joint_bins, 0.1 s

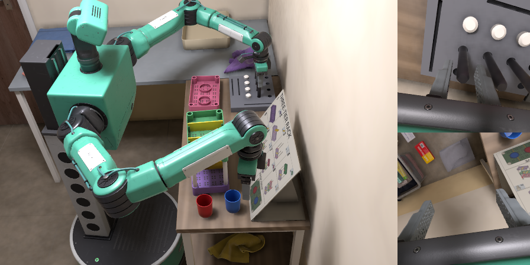R joints 114 52 -96 80 -78 105 -147, 636 -395 339, -1 0 -100, 6 100 0, 88. L joints 97 56 -105 87 95 -82 41, 640 407 110, 0 0 -100, -20 98 0, 32. Torso joints 567. Base. Camera 677 -1195 1269, -15 72 -67, 99 15 -7

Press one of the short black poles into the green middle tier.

128 128 128 128 128 128 128 204 127 128 128 128 128 128 128 74 128 128 128 128
